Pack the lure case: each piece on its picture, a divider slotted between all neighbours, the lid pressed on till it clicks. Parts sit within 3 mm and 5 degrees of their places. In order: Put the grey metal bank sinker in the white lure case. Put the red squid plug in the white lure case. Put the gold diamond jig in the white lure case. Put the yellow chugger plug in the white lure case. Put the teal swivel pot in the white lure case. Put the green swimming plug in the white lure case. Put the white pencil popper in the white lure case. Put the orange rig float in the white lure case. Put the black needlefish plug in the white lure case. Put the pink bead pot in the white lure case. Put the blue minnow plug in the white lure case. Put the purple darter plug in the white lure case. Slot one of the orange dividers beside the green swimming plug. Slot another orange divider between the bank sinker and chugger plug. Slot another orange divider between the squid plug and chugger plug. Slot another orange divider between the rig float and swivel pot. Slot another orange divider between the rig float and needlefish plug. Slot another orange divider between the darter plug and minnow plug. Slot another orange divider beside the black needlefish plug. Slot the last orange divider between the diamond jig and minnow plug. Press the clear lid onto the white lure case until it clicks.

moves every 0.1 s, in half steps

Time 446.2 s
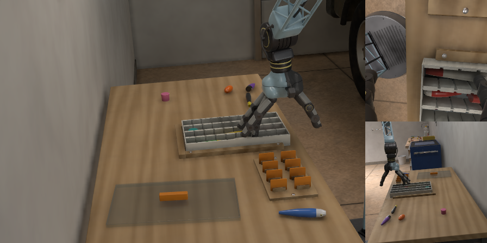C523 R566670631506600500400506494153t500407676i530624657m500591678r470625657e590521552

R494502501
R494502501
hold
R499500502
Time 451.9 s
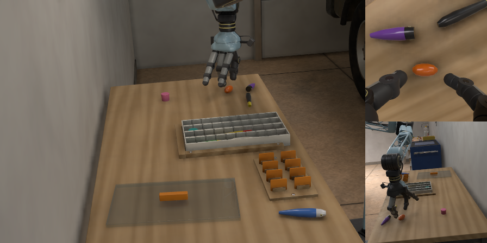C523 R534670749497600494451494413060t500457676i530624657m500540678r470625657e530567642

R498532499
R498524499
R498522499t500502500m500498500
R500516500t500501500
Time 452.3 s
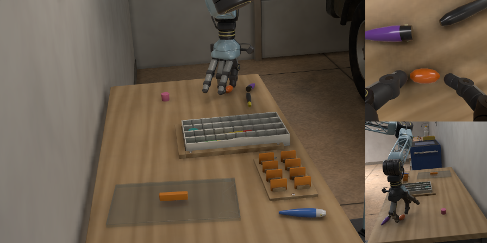C523 R534676749497600494451494413060t500457676i530624657m500540678r470625657e531570643

R503510499t500504499i500498502m500493499r500497502
Rt500502500i500501500m500498500r500501500
R501504498t500503500i500499501m500496499r500500501
Rt500501501i500500499m500502501r500502499
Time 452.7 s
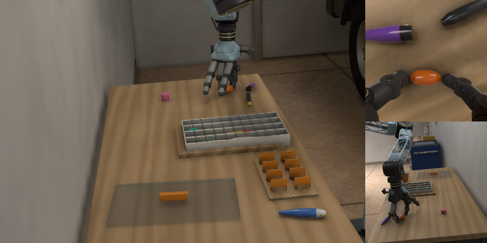C523 R534677749497600495451494413054t500459675i530625657m500536678r470625657e532571642

Rt500502501i500501499
Rt500501501i500503497m500499501
R501502498t500505500m500495500
R504502498497498501500m500494500
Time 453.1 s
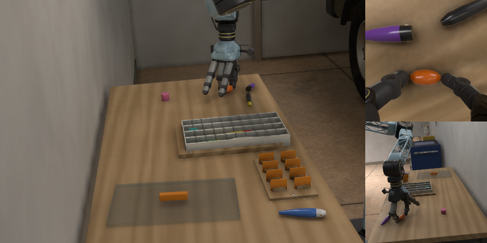C523 R534677749497600495451495413051t500460676i530621660m500534678r470625657e532571642

Rt500505500
R502502497t500505500
R501502498t500502500i500503497m500496499
Rt500504499i500499500m500493498r500496503
R502500501i500497502r500493506
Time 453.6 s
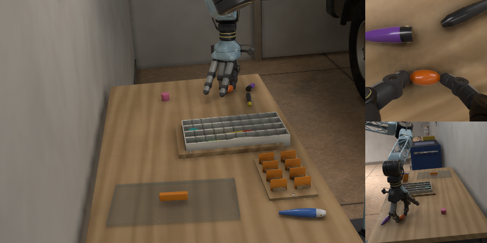C523 R534677749497600495452494413047t500462676i530619662m500532678r470624658e532570642

R500498500t500504499i500497502m500492498r500493506
R500492500i500499501r500492506
R500484500r500493505
R500466496i500502498m500493499
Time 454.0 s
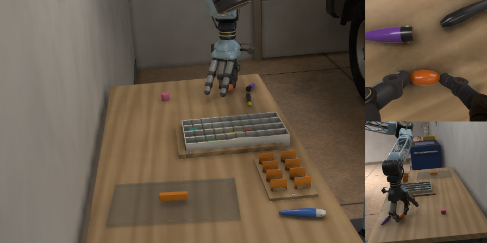C523 R534675749497600494452494413046t500462676i530613667m500532678r470614666e531569643

R498452487500502500500r500494504e496476479
R491440464499510502500e497464458
R488438439499518502500i500496502r500495503
R483448410497526501500i500494504r500497502
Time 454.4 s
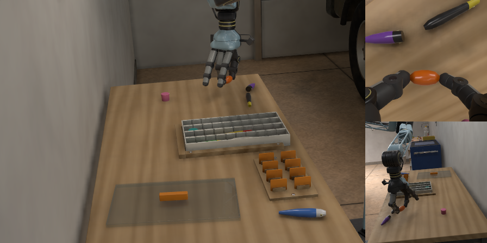C523 R533664742495600494446493416046t500462676i530612667m500531678r470608669e531562635

R481464390497532501500i500493504r500497501e515442403
R477482380496536502500e523450397
R477494378496536502500e530452398
R478498379496536502500e535452402
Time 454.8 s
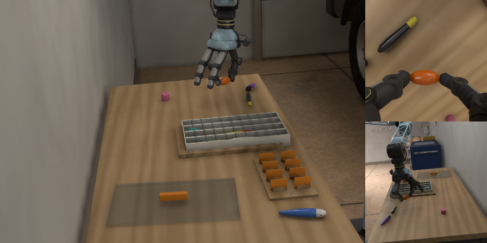C523 R528659718492600494427490432046t500462676i530605671m500531678r470605671e535550614

R478500379496536502500e540452405
R477500378496536502500e545448403
R477500378496536502500e550450407
R478500379498534503500
